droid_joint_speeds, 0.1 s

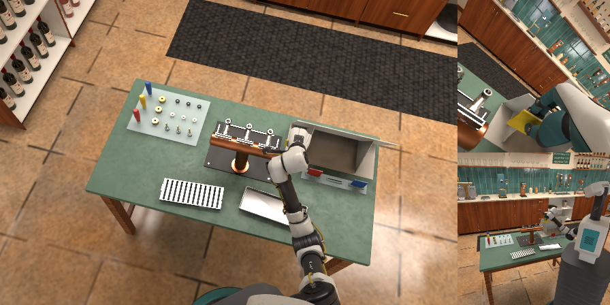R joints 28 25 100 -10 -86 31, 540 -462 305, 17 -25 -95, 75 -59 29, 0, tips 15 38 124, 24 52 125, 6 53 125, -10 43 56, -22 42 51. Torso joints 437. Base. Camera 63 122 1552, 38 -24 -89, -43 -90 6

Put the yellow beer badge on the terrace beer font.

[0.38, -0.75, -0.35, -0.82, 0.11, -0.26, 1.00, 0.000, 0.000, 0.000, 0.000, 0.000, 0.000, 0.000, 0.000, 0.000, 0.000, 0.000, 0.000, 0.000, 0.000, 0.000, 0.000, 0.000, 0.000, 0.00]
